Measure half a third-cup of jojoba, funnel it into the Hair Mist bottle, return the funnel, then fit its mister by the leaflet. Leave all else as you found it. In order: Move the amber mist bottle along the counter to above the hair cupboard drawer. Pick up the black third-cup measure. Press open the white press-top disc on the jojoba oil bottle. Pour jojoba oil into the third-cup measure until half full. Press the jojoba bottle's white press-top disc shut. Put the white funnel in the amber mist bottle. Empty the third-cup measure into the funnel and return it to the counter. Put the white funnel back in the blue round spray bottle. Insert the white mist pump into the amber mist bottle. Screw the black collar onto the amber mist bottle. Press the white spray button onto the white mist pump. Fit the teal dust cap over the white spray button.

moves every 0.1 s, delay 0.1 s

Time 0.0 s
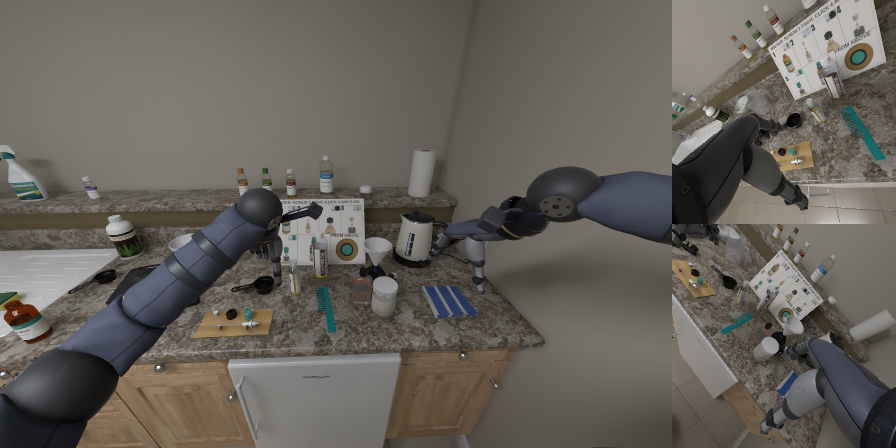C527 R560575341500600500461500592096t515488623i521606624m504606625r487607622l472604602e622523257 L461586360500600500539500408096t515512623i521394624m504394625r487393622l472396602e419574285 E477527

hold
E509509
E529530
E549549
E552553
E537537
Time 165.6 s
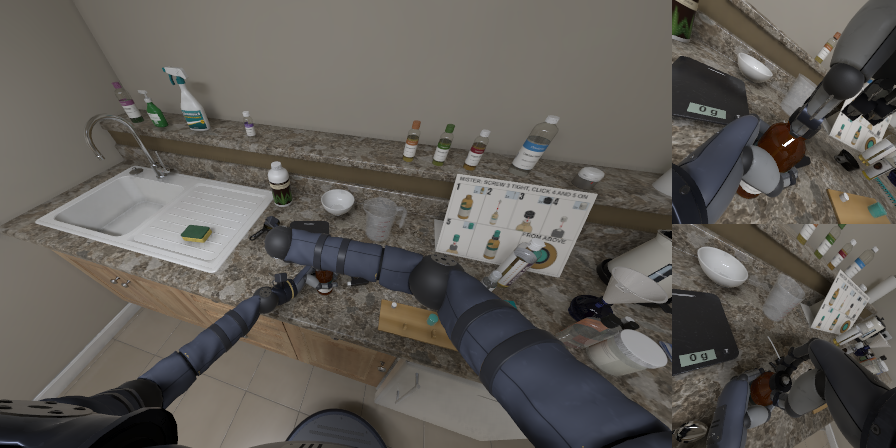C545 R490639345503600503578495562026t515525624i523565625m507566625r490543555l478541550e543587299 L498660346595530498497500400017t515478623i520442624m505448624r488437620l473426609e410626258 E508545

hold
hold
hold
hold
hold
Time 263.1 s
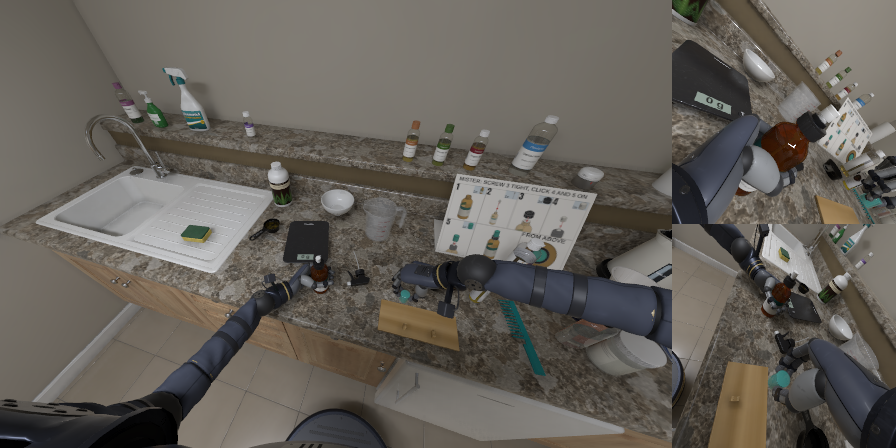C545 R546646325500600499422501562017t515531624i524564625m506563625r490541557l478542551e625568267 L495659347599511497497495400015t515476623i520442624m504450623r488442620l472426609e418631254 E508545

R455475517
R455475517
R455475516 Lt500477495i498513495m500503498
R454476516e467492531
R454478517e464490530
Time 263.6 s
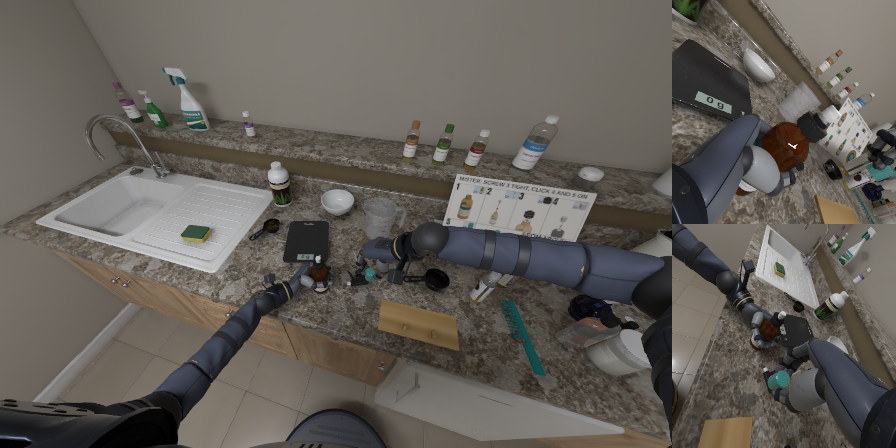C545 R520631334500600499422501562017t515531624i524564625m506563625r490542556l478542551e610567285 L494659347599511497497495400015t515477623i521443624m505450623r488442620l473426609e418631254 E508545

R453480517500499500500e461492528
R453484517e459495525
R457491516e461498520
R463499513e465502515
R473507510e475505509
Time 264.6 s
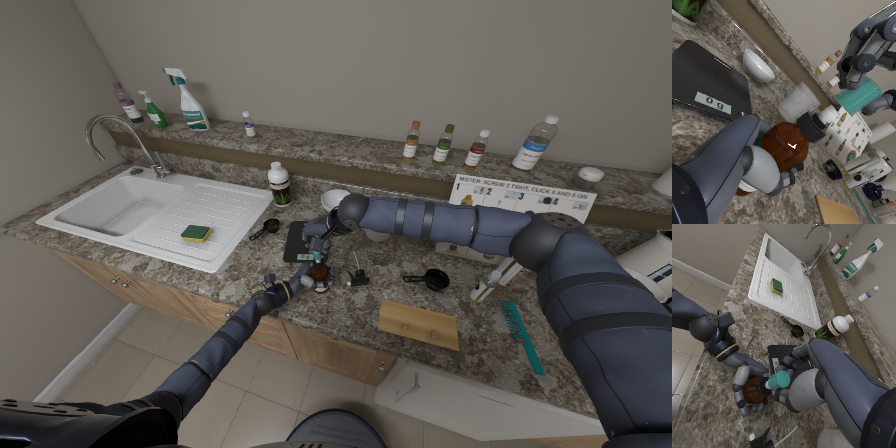C545 R486626346501600499421501561017t515531624i524564625m506563625r490542556l478542551e579566303 L495659347599511497497495400015t514477623i520444623m504450623r488442620l472427609e418631254 E508545

hold
Lt502477495
hold
hold
hold
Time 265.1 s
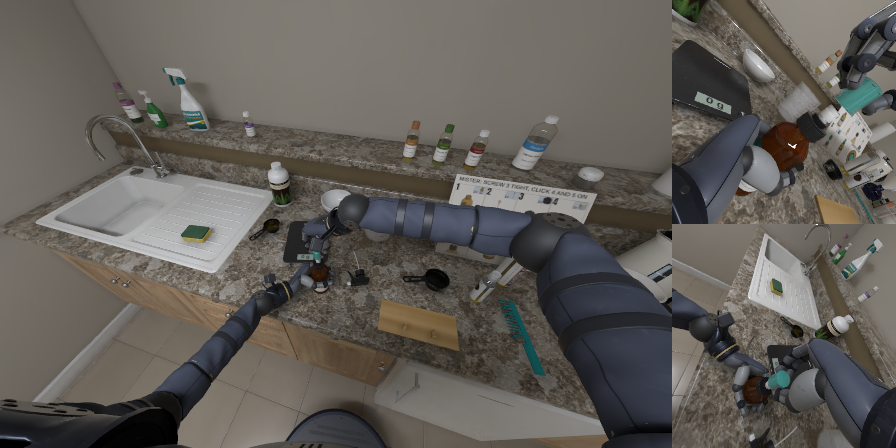C545 R486626346500600499421501562017t515531624i524564625m506563625r490542556l478542551e579566303 L495659347599511496497495400015t515477623i520444623m504450623r488442620l472427609e418631254 E508545

Rt503519494r500501499
hold
hold
hold
hold
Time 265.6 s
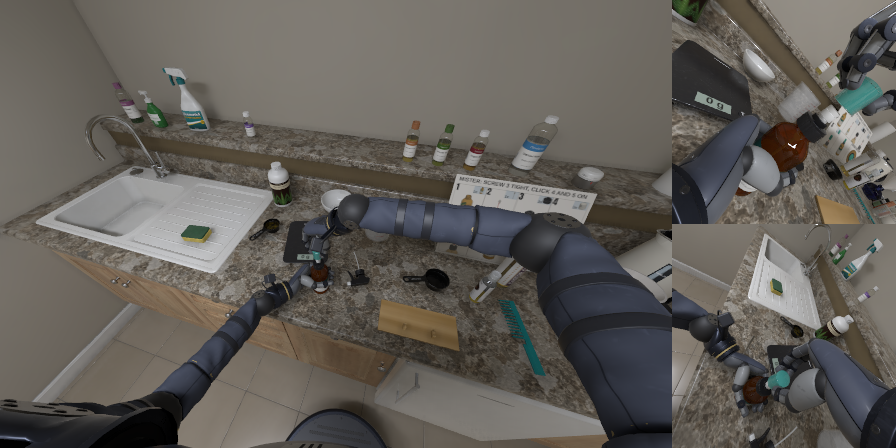C545 R486626346500600499421501562017t516531624i524564625m506562625r490543556l478542551e579566303 L494659347599511497497495400015t515477623i520444623m504450623r488442620l472427609e418631254 E508545

hold
hold
hold
hold
hold
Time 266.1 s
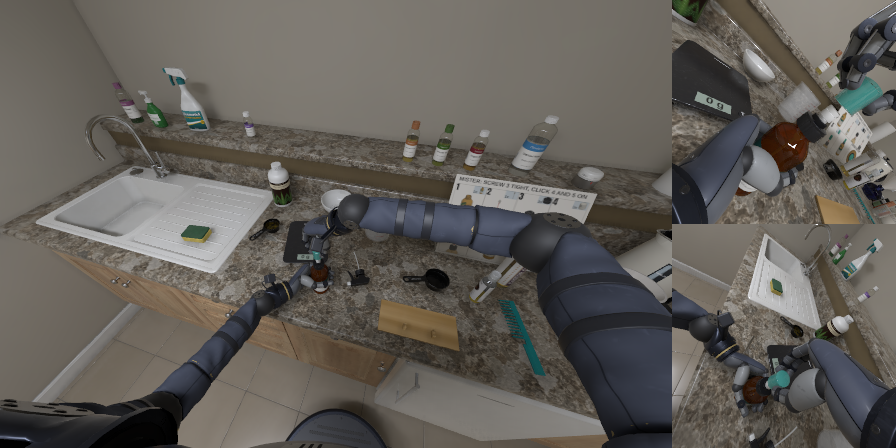C545 R486626346500600499421501562017t516531624i524564625m506562625r490543556l478542551e579566303 L494659347599511497497495400015t515477623i520444623m504450623r488442620l472427609e418631254 E508545

hold
hold
hold
hold
hold
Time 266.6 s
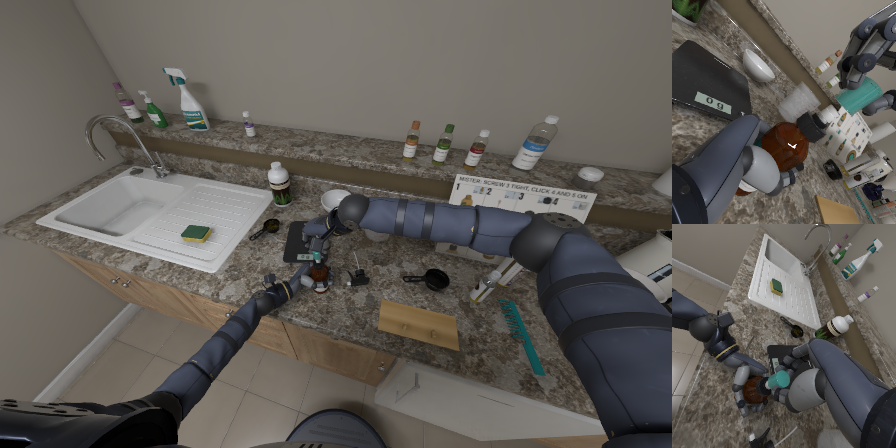C545 R486626346500600499421501562017t516531624i524564625m506562625r490543556l478542551e579566303 L494659347599511497497495400015t515477623i520444623m504450623r488442620l472427609e418631254 E508545

hold
hold
hold
Li500512497
hold
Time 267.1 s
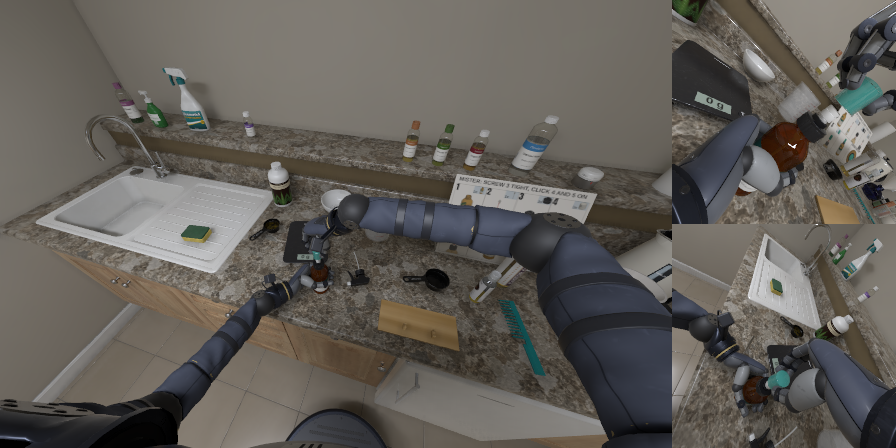C545 R486626346500600499421501562017t516531624i524564625m506562625r490543556l478542551e579566303 L494659347599511497497495400015t515477623i520444623m504450623r488442620l472427609e418631254 E508545

hold
hold
hold
hold
hold
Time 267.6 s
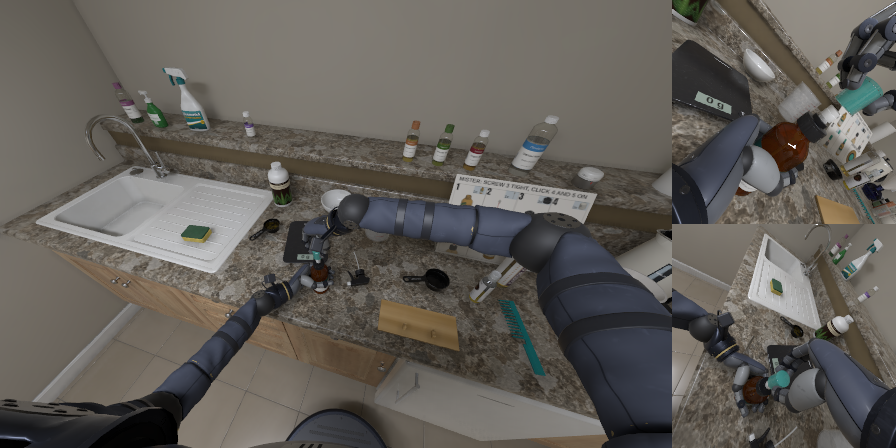C545 R486626346500600499421501562017t516531624i524564625m506562625r490543556l478542551e579566303 L494659347599511497497495400016t515477623i521442625m504450623r488442620l472427609e418631254 E508545

Ri498488496m500492497
hold
hold
hold
hold
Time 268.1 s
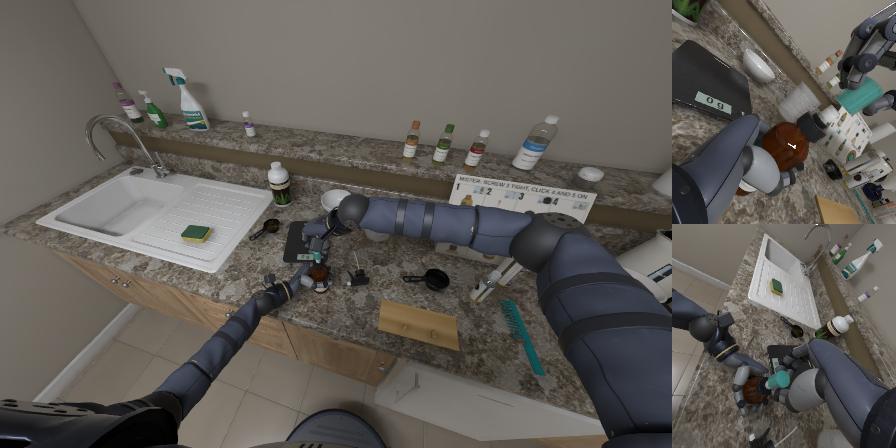C545 R486626346500600499421501562018t516531624i524564625m506562625r490543556l478542551e579566303 L494659347599511497497495400016t515477623i521442625m504450623r488442620l472426609e418631254 E508545

hold
hold
hold
hold
hold
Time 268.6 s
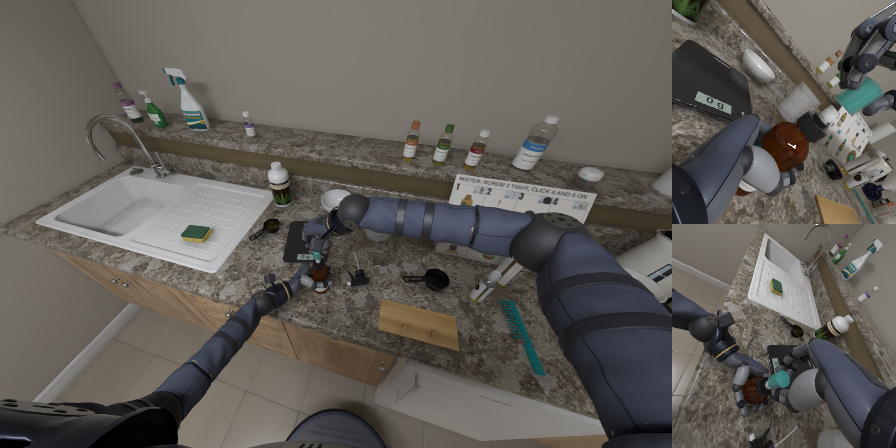C545 R486626346500600499421501562018t516531624i524564625m506562625r490543556l478542551e579566303 L494659347599511497497495400016t515477623i521442625m504450623r488442620l472427609e418631254 E508545

hold
hold
hold
hold
hold
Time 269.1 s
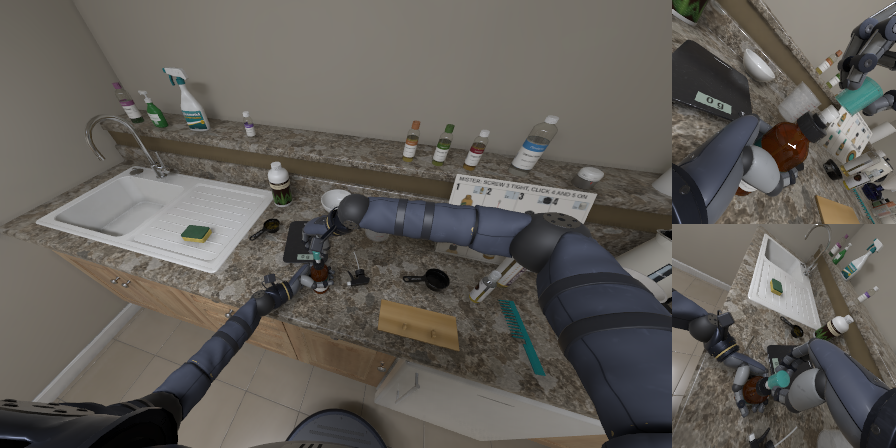C545 R486626346500600499421501562018t516531624i524564625m506562625r490543556l478542551e579566303 L494659347599511497497495400016t515477623i521442625m504450623r488442620l472426609e418631254 E508545

hold
hold
Li499515494m500502499r501501500
hold
hold
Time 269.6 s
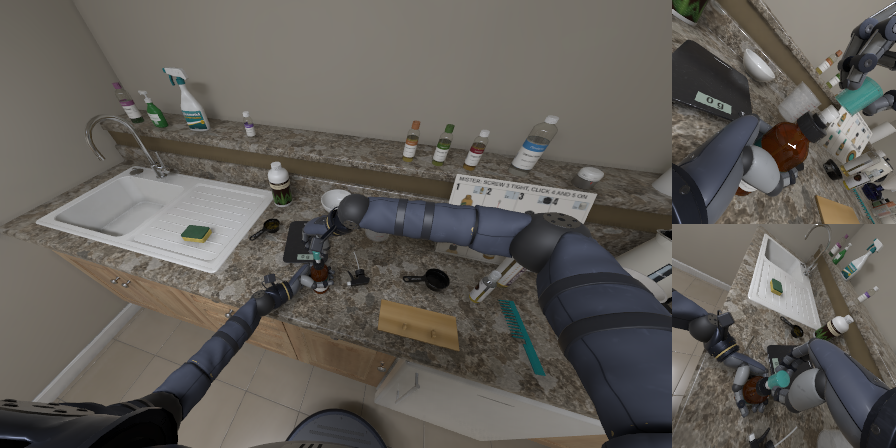C545 R486626346500600499421501562018t516531624i524564625m506562625r490543556l478542551e579566303 L494659347599511497497495400015t515477623i521443624m504450623r488442620l472426609e418631254 E508545

Li499512496
hold
hold
hold
hold
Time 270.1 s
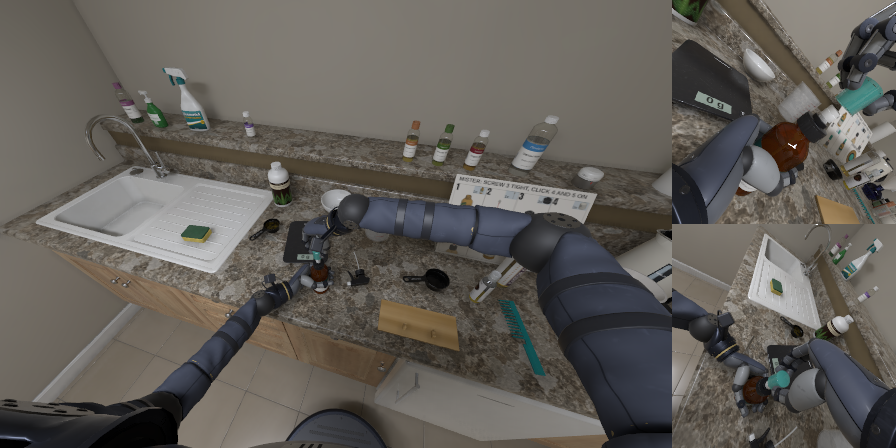C545 R486626346500600499421501562018t516531624i524564625m506562625r490543556l478542551e579566303 L494659347599511497497495400015t515477623i521444624m504450623r489442620l472426609e418631254 E508545

hold
hold
hold
R500501501
R501505501500500501500
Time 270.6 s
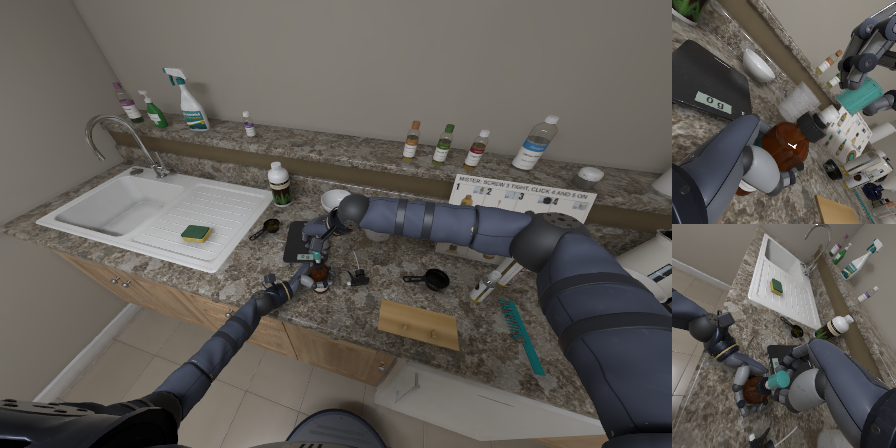C545 R486626346500600499421501562018t516531624i524564625m506562625r490543556l478542551e579566303 L494659347599511497497495400015t515477623i521444624m504450623r489442620l472426609e418631254 E508545

R501510501500500502500
R501513502
R501513501
R500511500
R499508500
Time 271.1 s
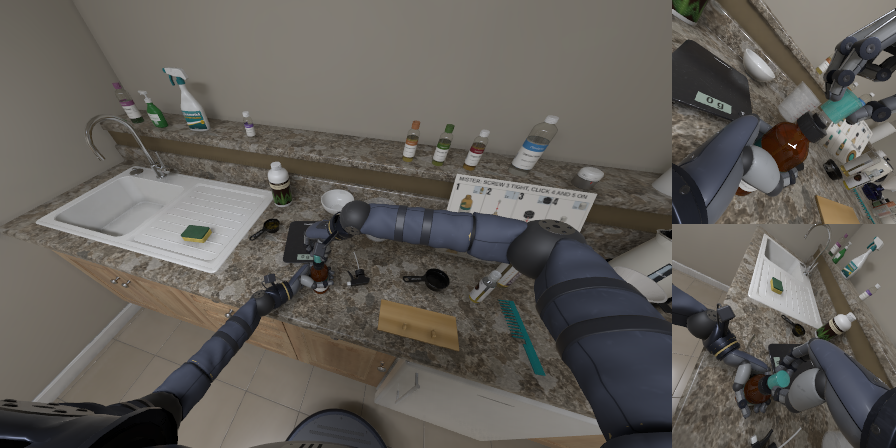C545 R486631347499600499421499562018t516531624i524564625m506562625r490543556l478542551e580569302 L494659347599511497497495400015t515477623i521444624m504450623r489442620l472426609e418631254 E508545

R500504500
hold
R500501501
hold
R500500500
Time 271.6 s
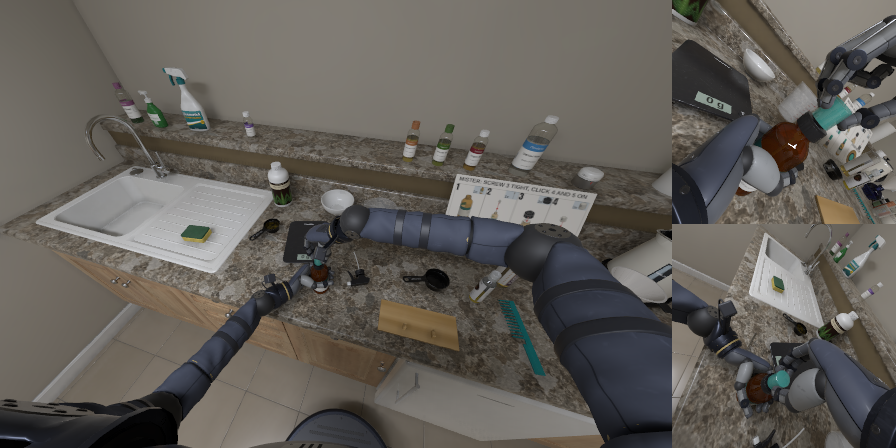C545 R486633347499600499421499562018t516531624i524564625m506562625r490543556l478542551e579571302 L494659347599511497497495400015t515477623i521443624m504450623r489442620l472426609e418631254 E508545

hold
hold
hold
hold
hold
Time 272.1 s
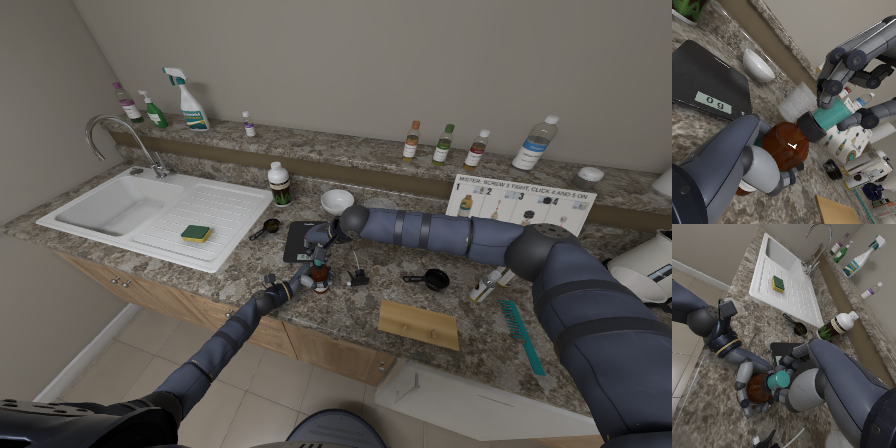C545 R486633346499600499421499562018t516531624i524564625m506562625r490543556l478542551e579571302 L494659347599511497497495400015t515477623i521444624m504450623r489442620l472426609e418631254 E508545

hold
hold
hold
hold
hold
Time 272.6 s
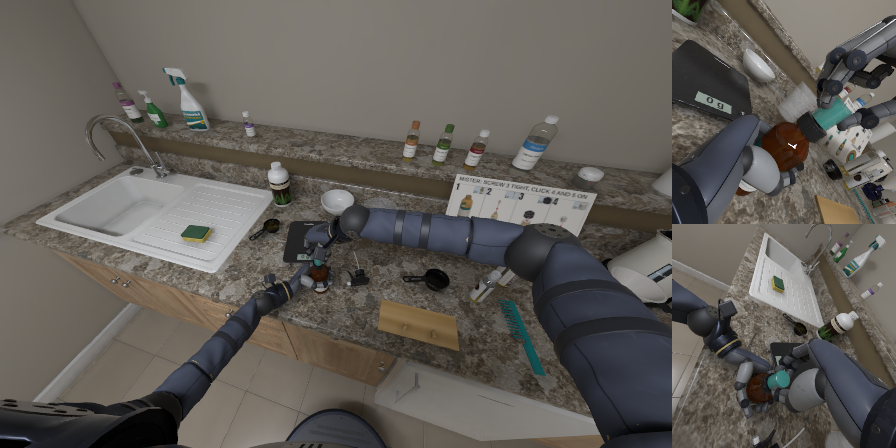C545 R486633347499600499421499562018t516531624i524564625m506562625r490543556l478542551e579571302 L494659347599511497497495400015t515477623i521443624m504450623r489442620l472426609e418631254 E508545

hold
hold
R500501501t503527489i497483494m499487494
R500502501t504532487i497481493m499485493
R500503500t504533486m499484493
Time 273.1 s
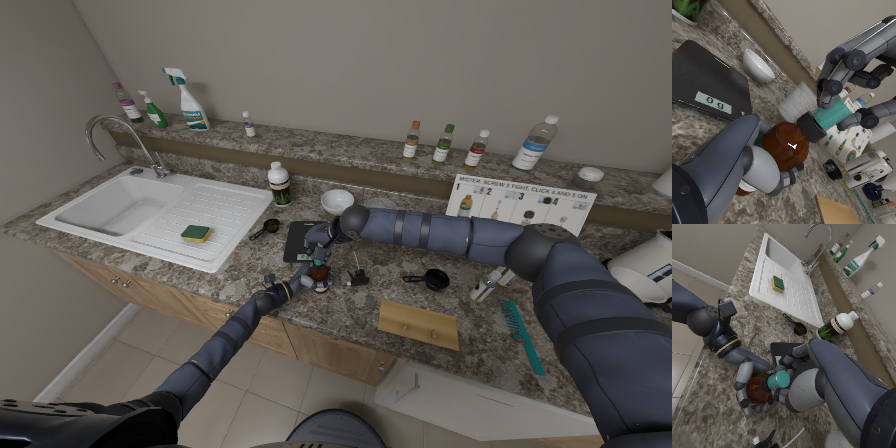C545 R486633347499600499421499562017t516531624i524564625m506562625r490543556l478542551e579571302 L494659347599511497497495400015t515477623i521443624m504450623r489442620l472426609e418631254 E508545

R500505500i496481493
R500507500
R500509500
R501511500
hold
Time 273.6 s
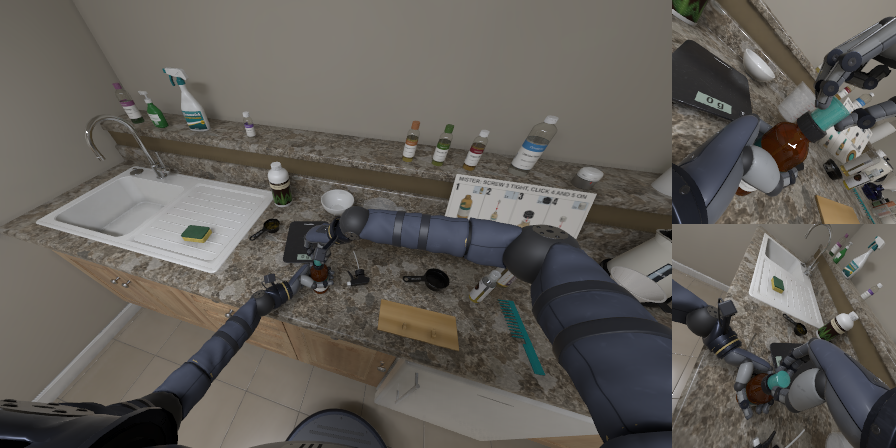C545 R486634347498600500421499561017t516531624i522563625m506561625r490543556l478542551e579571302 L494659347599511496497495400015t515477623i521443624m504450623r489442620l472426609e418631255 E508545

hold
R501506500499500499500
R501503500
R501500500
R501497500 Lt502477495i499512496l501503500
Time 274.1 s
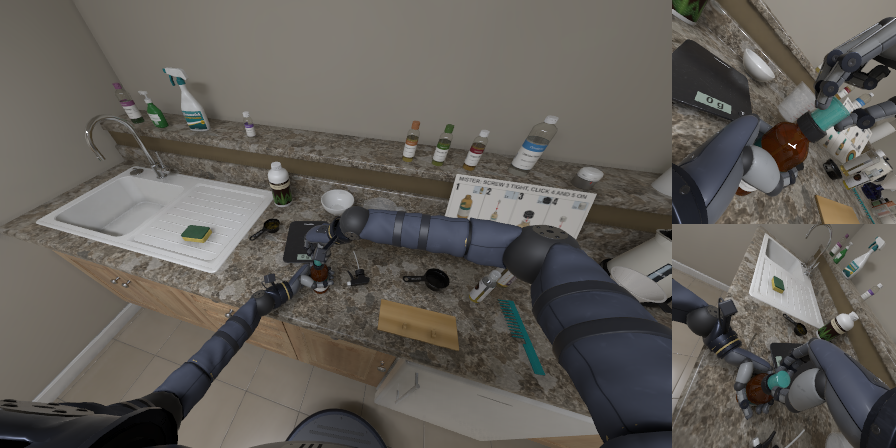C545 R486634347498600500421499561017t516531624i522563625m506561625r490543556l478542551e579571302 L494659347599511496497495400015t515477623i521443624m504450623r489442620l472426609e418631255 E508545

hold
hold
hold
Rt503534485m500486493
hold
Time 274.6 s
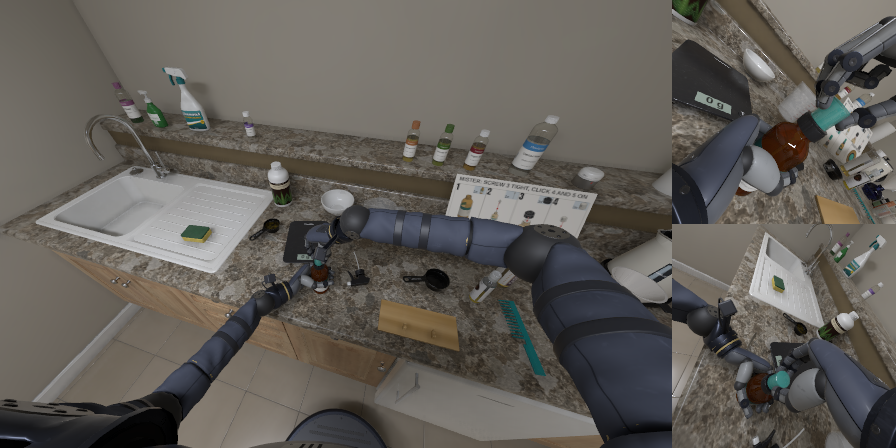C545 R486633347499600499421499561017t516531624i522564625m506561625r490543556l478542551e579571302 L495659347599511496497495400015t516477623i521443624m504450623r489442620l473427609e418631254 E508545

hold
hold
hold
hold
hold
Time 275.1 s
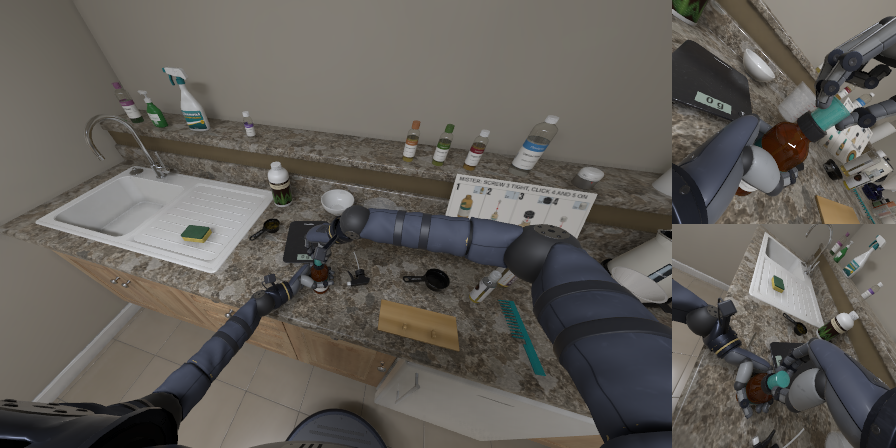C545 R486633347499600500421499561017t515531624i522564625m506561625r490543556l478542551e579571302 L495659347599511497497495400015t516477623i521443624m504450623r489442620l473427609e418631254 E508545

hold
hold
hold
hold
hold
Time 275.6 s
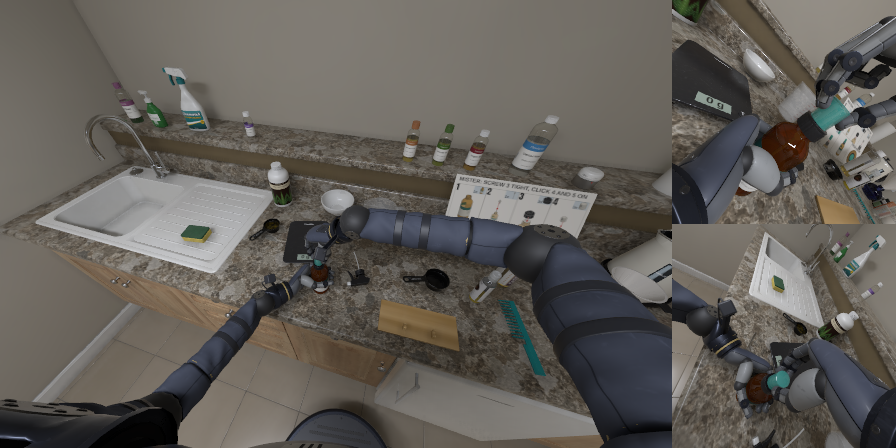C545 R486633347499600500421499561017t515531624i522564625m506561625r490543556l478542551e579571302 L495659347599511497497495400015t516477623i521443624m504450623r489442620l473427609e418631254 E508545

hold
Rt503530487i499483493m499487493
Rt501514496i500492498m500494498
Rt500499500i499500500m501500500
R500498500t500498500i499502500m501502500
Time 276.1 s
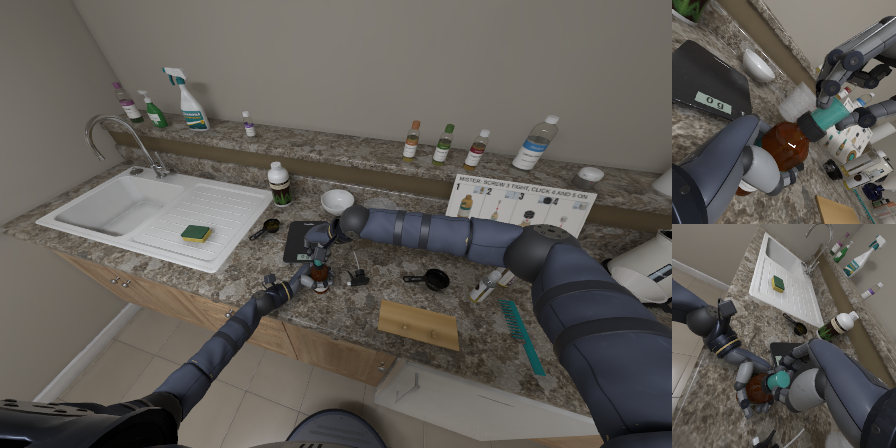C545 R486633347499600500421499561017t515531624i524564625m505561625r490543556l478542551e579571302 L495659347599511497497495400015t516477623i521443624m504450623r489442620l473427609e418631254 E508545

Rt500498500i499503500m500503500
Rt500497500i499504500m500504500
Rt500491500i500509500m500510500r500499502l500499502
Rt500489500i501510500m500512500r500498506l500499503
Ri501506500m500508500r500499505l501497504
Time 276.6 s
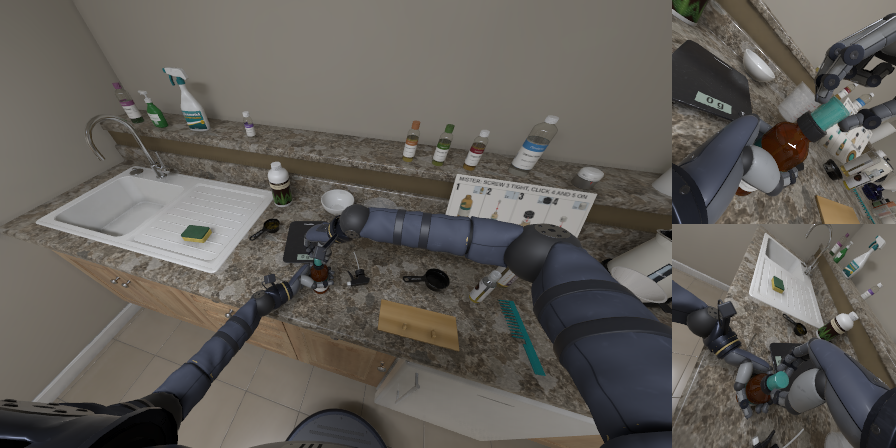C545 R486633347499600499421499561029t515525625i522570626m506568626r490543556l478541552e579571302 L494659347599511497497495400015t516477623i521443624m504450623r489442620l473427609e418631254 E508545

Rt500497500l501499505
Rr500500502
Rr500500502l500500503
Rr500500502
Rr500500502
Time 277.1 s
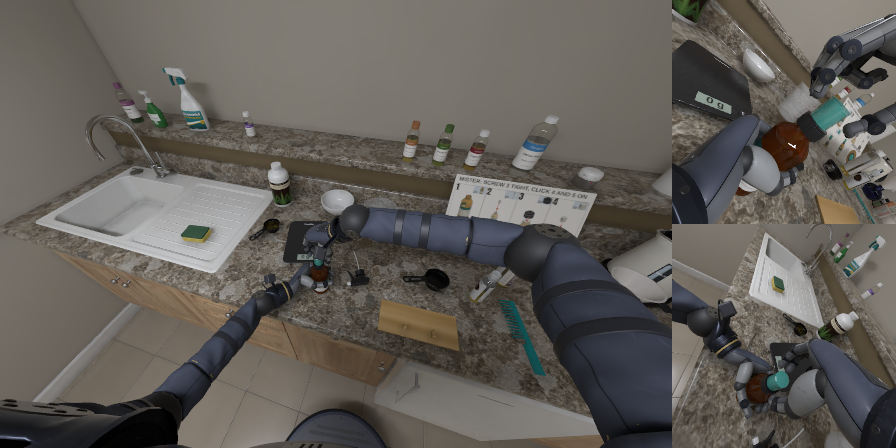C545 R486633347499600499421499561044t515517625i523576626m506576626r490541563l479539558e579571302 L494659347599511497497495400015t516477623i521443624m504450623r489442620l473427609e418631254 E508545

Rr500500502l500500501 Lt501480496i499510497r500502499l500502500
R500494500 Lt500491499i500505499m500501500r500501500l500501500
R500485500r500499501e501489502 Lt500501500i501500500m500499500r500499500l500499500
R500475500r500499501l501500500e503484502 Lt500501500i500499500m500498500r500498500l500498500
R500467500e503482502 Lt500501500i499498500m500497500r500497500l500497500
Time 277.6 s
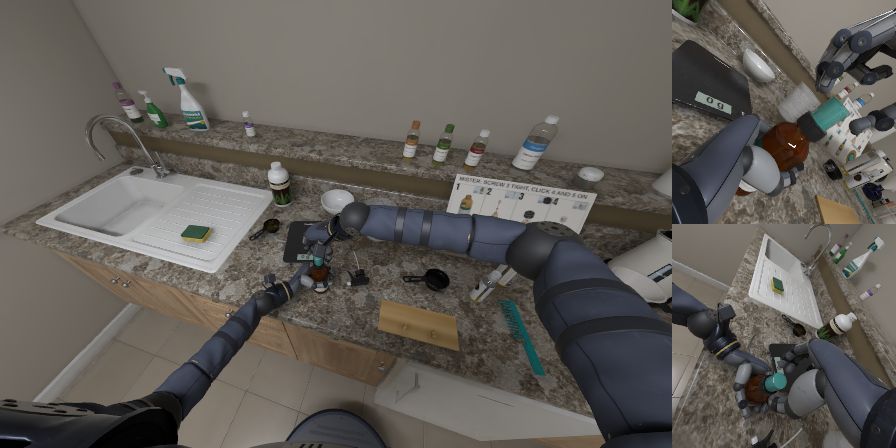C545 R486630347499600500421499561044t515517625i523576626m506576626r490541565l478539559e580569302 L494659347599511497497495400019t516479623i522442624m504449623r489442620l473426609e418631254 E508545

R506464499e508480500 Lt500502500i499497500m500496500r500496500l500496500
R515465497e515480497 Lt499508500i500486500m500484501r500487501l500493500
R529479495e527486491 Lt499519500i500474500m500473502r500483502l500485500
R544497492 Lt499525500i500471500m500469502r500478502l499481497
R551506490 Lt500520500i500477500m500471501r499476500l499485495
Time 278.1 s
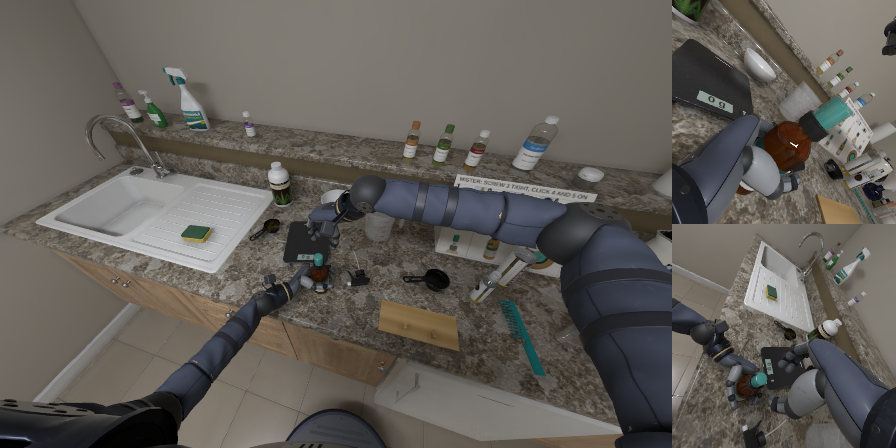C545 R493613345499600500421499561044t515517625i523576626m506576626r490540566l479539559e588559300 L495660347599511497497495400046t515490624i521425625m504432624r488428621l473415609e419631254 E508545

R552508490 Lt500508500r499481499
R552508490 Lt500499501l500498499
R551508490e539500469 Lt500495501
R550508490e534498469
R551508491 Lt500498500
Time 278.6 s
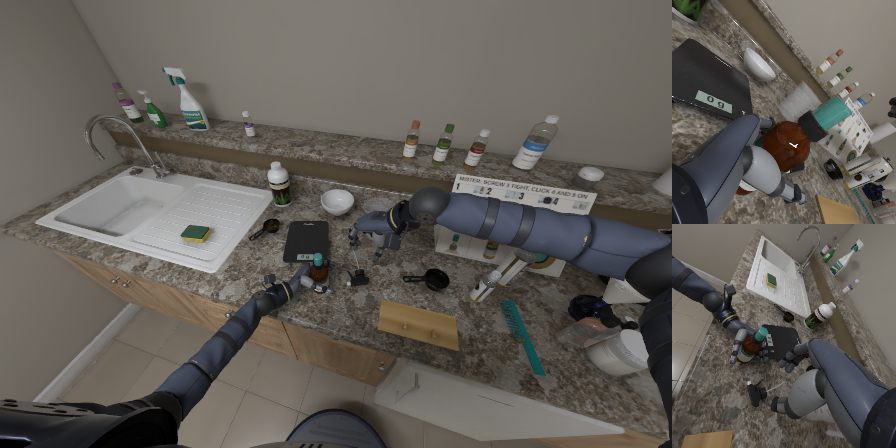C545 R522617340498600500421499561044t515517625i523576626m506576626r490540566l479539559e611561286 L494660347599511497497495400088t515506625i521403625m504403625r488402621l473403606e418631254 E508545

R552509490
R552508490
R549507491
R546507492
R539506493e514497474
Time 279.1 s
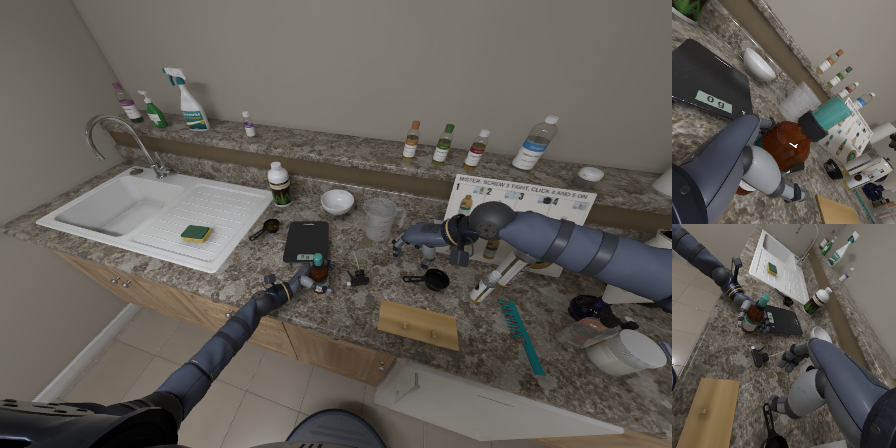C545 R547621335499600500421499561044t515517625i523576626m506576626r490540566l479539559e626562266 L494660347599511497497495400086t515504625i521403625m504403625r488402621l473403606e418631254 E508545

R531505494
R518502497
R506501499
L492497500
L481493501
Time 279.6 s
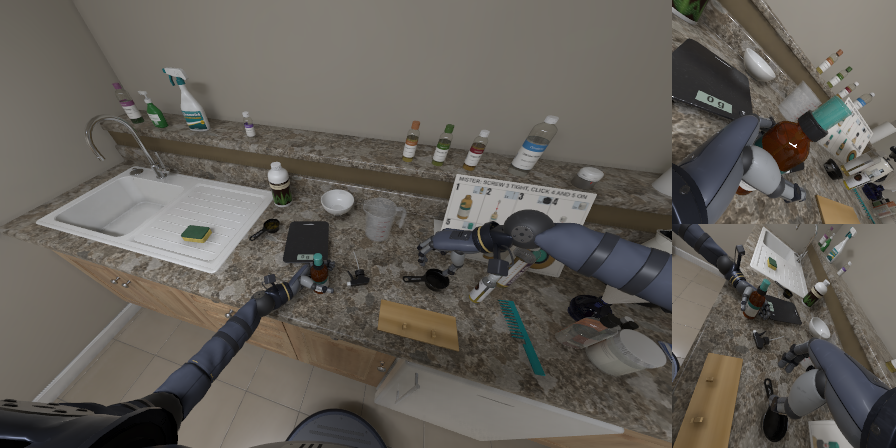C545 R564623332498600499421499561044t515517625i523576626m506576626r490540566l479539559e631561257 L494660347599511497497495400086t515504625i521403625m504403625r488402621l473403606e418631254 E508545

L473490501
L469488500
L469488501e477491498
L469488502
L470484501
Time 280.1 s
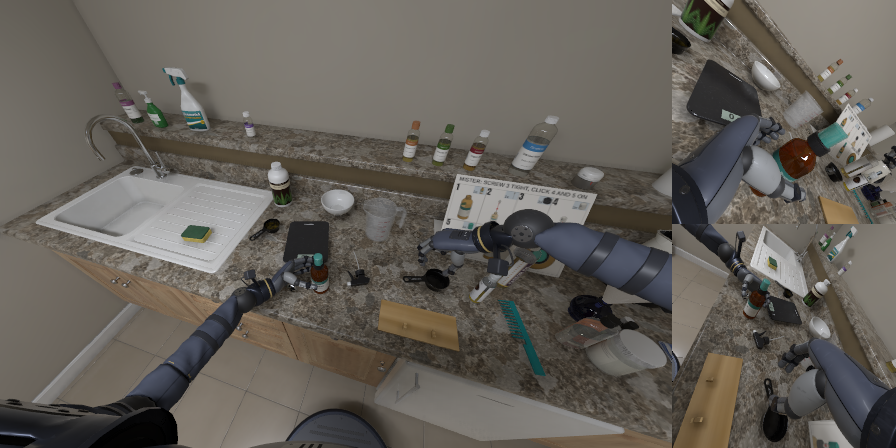C545 R564623332499600499421500561044t515517625i523576626m506576626r490540566l479539559e631561257 L482655347599511497497495400086t515504625i521403625m504403625r488402621l473403606e408627253 E508545

L472479501
L474473501
L476468500
L481470500
L487477501
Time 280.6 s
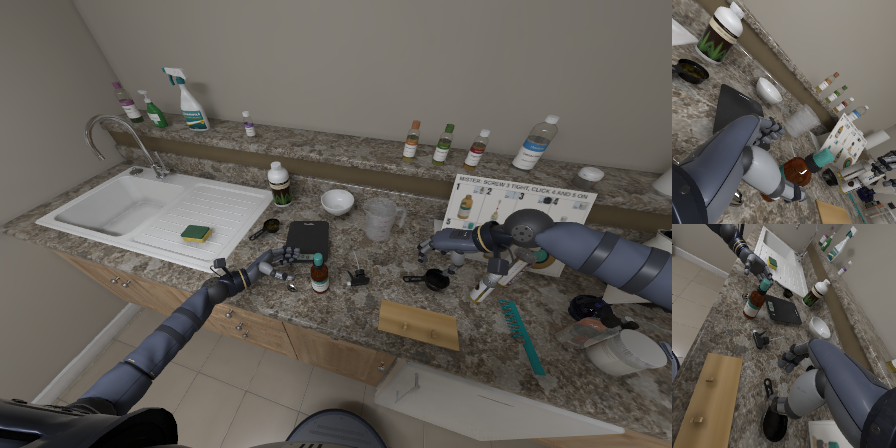C545 R564623332499600499421500561044t515517625i523576626m506576626r490540566l479539559e631561257 L465641348599511497497495400086t515504625i521403625m504403625r488402621l473403606e395620250 E508545

L492487501e489491501
L497495500
L499499500
L500499500
hold
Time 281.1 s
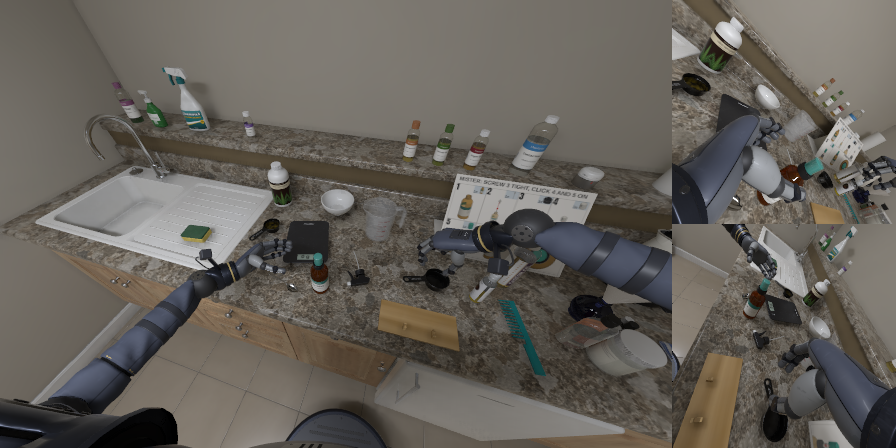C545 R564623332499600499421500561044t515517625i523576626m506576626r490540566l479539559e631561257 L461634348599511497497495400086t515504625i521403625m504403625r488402621l473403606e390616250 E508545

L500500500
hold
hold
hold
hold
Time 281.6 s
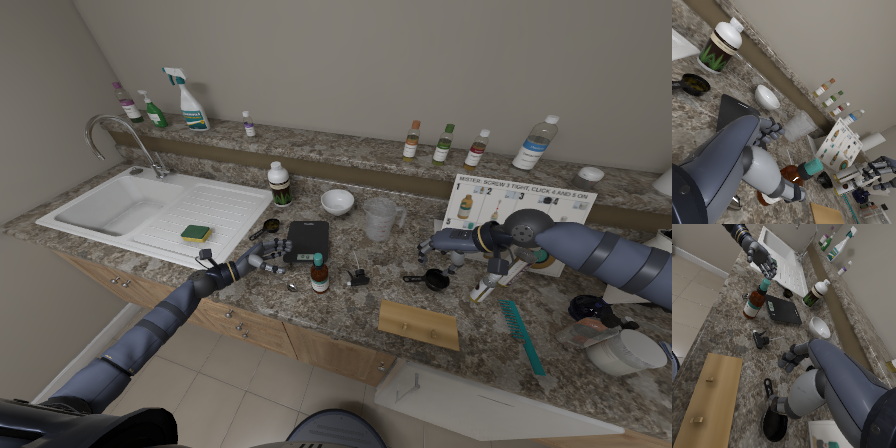C545 R564623332499600499421500561044t515517625i523576626m506576626r490540566l479539559e631561257 L461634348599511497497495400086t515504625i521403625m504403625r488402621l473403606e390616250 E508545

hold
hold
hold
hold
hold
